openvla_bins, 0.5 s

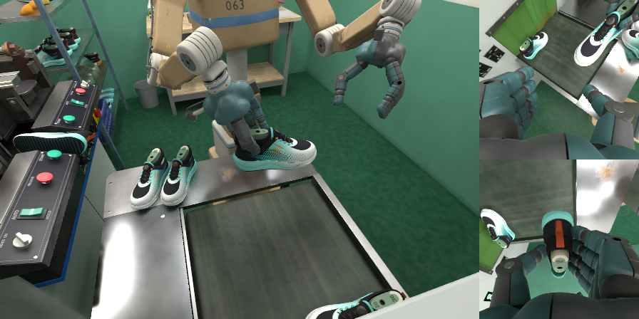R 33 -59 674, 44 63 65, -10 -68 73, 42, tips 0 -35 180, 43 33 183, 14 33 183, -14 33 183, -43 33 183. L 349 -163 690, -30 94 17, -79 -34 51, 96, tips 0 63 181, 43 -59 184, 14 -59 184, -14 -59 184, -43 -59 184. Camera 747, -3 -73 -69

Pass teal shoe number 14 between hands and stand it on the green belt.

203 132 120 120 80 77 45 128 128 128 128 128 128 128 128 128 128 128 128 128 128 128 86 139 122 93 174 167 158 128 128 128 128 128 128 128 128 128 128 128 128 128 128 128
